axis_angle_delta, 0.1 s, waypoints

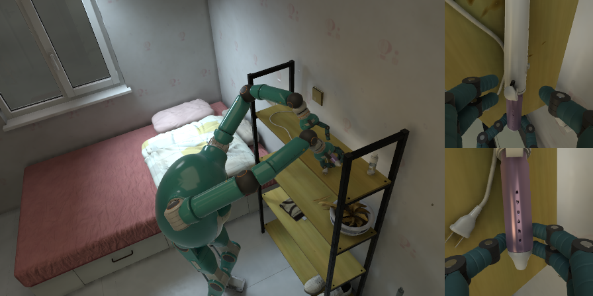R 611 206 1212, 48 39 -79, 61 49 62, 20, tips 0 -19 145, 12 19 146, -12 19 146. L 532 312 1231, 56 -12 -82, 74 52 43, 45, tips 0 32 145, 12 -31 146, -12 -31 147. Camera 655 -923 2219, -36 69 -63, 92 36 -13

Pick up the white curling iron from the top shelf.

right position: 0.0 0.0 0.0; rotation: 0.99 -0.10 -0.12 0.4; gripper: 0.5; thumb: 0.0 2.4 -1.1; index: 0.0 -1.9 -0.7; middle: 0.0 -1.8 -0.7
left position: 0.6 -0.3 -1.0; rotation: -0.19 0.98 0.09 0.4; gripper: 4.6; thumb: 0.0 0.0 0.0; index: 0.0 0.0 0.0; middle: 0.0 0.0 0.0
